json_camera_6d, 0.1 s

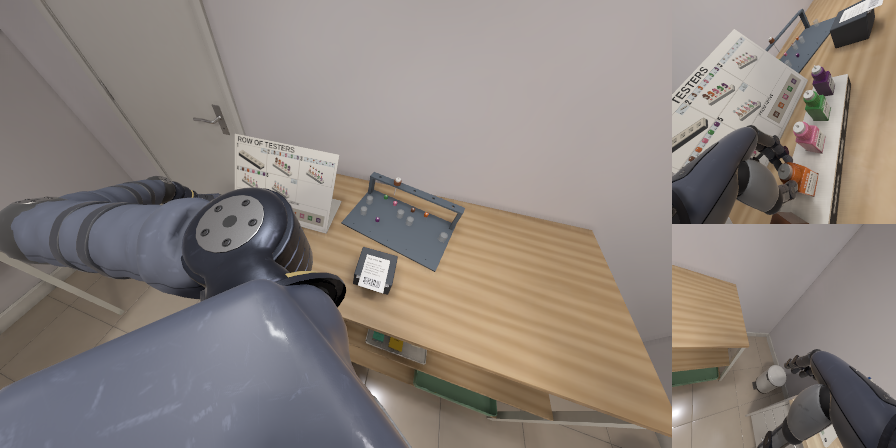R 469 379 -52, 0 63 77, 89 -36 29, 96, tips 15 -12 123, 21 106 124, 4 106 125, -13 107 122, -28 104 102. L -375 -3 791, 0 63 78, -84 42 -33, 20, tips 15 -30 124, 24 -65 125, 5 -64 125, -10 -40 63, -21 -40 56. Base. Head 63 51. Camera 725, 0 -63 -77
{"right": {"position": [0.469, 0.379, -0.052], "rotation": [-0.460, -0.688, 0.561, 0.888, -0.356, 0.291], "gripper": 0.096, "thumb": [0.015, -0.012, 0.123], "index": [0.021, 0.106, 0.124], "middle": [0.004, 0.106, 0.125], "ring": [-0.013, 0.107, 0.122], "little": [-0.028, 0.104, 0.102]}, "left": {"position": [-0.375, -0.003, 0.791], "rotation": [0.536, 0.656, -0.531, -0.844, 0.419, -0.335], "gripper": 0.020, "thumb": [0.015, -0.030, 0.124], "index": [0.024, -0.065, 0.125], "middle": [0.005, -0.064, 0.125], "ring": [-0.010, -0.040, 0.063], "little": [-0.021, -0.040, 0.056]}, "base": [0.000, 0.000, 0.000], "head": [1.094, 0.886]}

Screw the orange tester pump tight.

{"right": {"position": [0.469, 0.378, -0.052], "rotation": [-0.460, -0.688, 0.562, 0.888, -0.356, 0.291], "gripper": 0.096, "thumb": [0.015, -0.012, 0.123], "index": [0.021, 0.106, 0.124], "middle": [0.004, 0.106, 0.125], "ring": [-0.013, 0.107, 0.122], "little": [-0.028, 0.104, 0.102]}, "left": {"position": [-0.376, -0.002, 0.793], "rotation": [0.164, 0.763, -0.625, -0.986, 0.124, -0.108], "gripper": 0.005, "thumb": [0.018, -0.057, 0.112], "index": [0.022, -0.049, 0.120], "middle": [0.005, -0.049, 0.119], "ring": [-0.010, -0.041, 0.060], "little": [-0.021, -0.040, 0.054]}, "base": [0.000, 0.000, 0.000], "head": [1.092, 0.885]}
